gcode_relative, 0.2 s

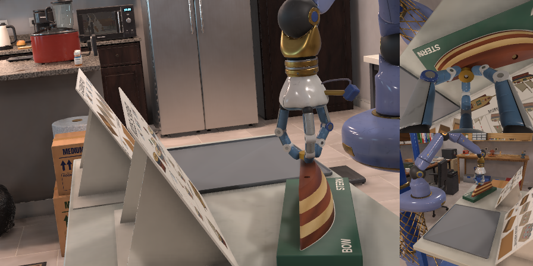R 430 344 130, -1 0 -100, 93 36 -1, 24, tips 0 -20 146, 17 10 146, -17 9 145. Base. Camera 779 1428 441, -14 -97 -22, -98 16 -9

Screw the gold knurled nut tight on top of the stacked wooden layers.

G91 G1 X0.0 Y-0.1 Z-0.4 A-0.2 B-0.2 C-23.4 S8.6
